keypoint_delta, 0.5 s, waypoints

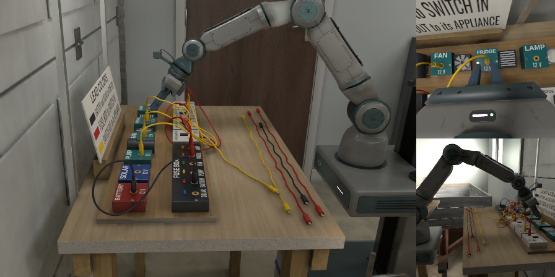R -160 397 1297, -56 83 -4, -8 0 100, 22. Base. Camera 1266, 1 36 93, 100 -3 0

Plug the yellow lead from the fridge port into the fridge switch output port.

R535421458552523488565534488 B500500500
